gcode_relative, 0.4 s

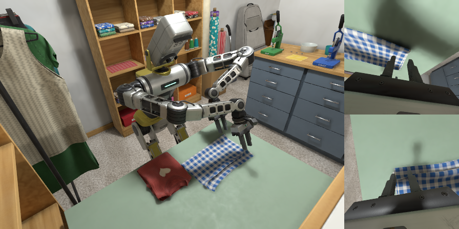R 525 135 846, 45 -2 -89, 4 -100 5, 31. L 367 146 843, 48 -3 -88, -3 100 -5, 33. Base. Camera 871 -527 1523, -68 47 -57, 60 79 -7

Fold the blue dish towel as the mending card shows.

T1 G91 G1 X-0.5 Y2.0 Z-0.5 A-0.1 B0.1 C-1.0 S31.0
T2 G91 G1 X-0.4 Y-0.3 Z-0.6 A0.2 B-0.2 C-0.3 S33.0
